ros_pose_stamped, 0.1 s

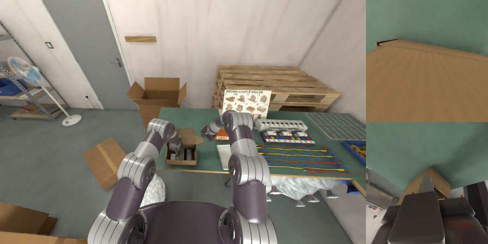R 568 -137 116, 9 38 -92, -61 -71 -35, 0. L 534 47 17, 22 -1 -98, -3 -100 1, 0. Base. Camera 22 -1 839, 71 0 -70, 0 -100 0
right_pose: {position: {x: 0.5677, y: -0.1370, z: 0.1159}, orientation: {x: -0.924, y: 0.326, z: 0.022, w: 0.199}}
right_gripper: {position: 0.0000}
left_pose: {position: {x: 0.5337, y: 0.0472, z: 0.0174}, orientation: {x: 0.994, y: -0.015, z: 0.111, w: 0.005}}
left_gripper: {position: 0.0000}
base: {forward: 0.0000, left: 0.0000, turn_left: 0.000}

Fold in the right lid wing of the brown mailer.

right_pose: {position: {x: 0.5408, y: -0.1281, z: 0.1175}, orientation: {x: -0.944, y: 0.232, z: -0.047, w: 0.229}}
right_gripper: {position: 0.0009}
left_pose: {position: {x: 0.5334, y: 0.0487, z: 0.0077}, orientation: {x: 0.994, y: -0.013, z: 0.108, w: 0.005}}
base: {forward: 0.0002, left: -0.0001, turn_left: 0.000}
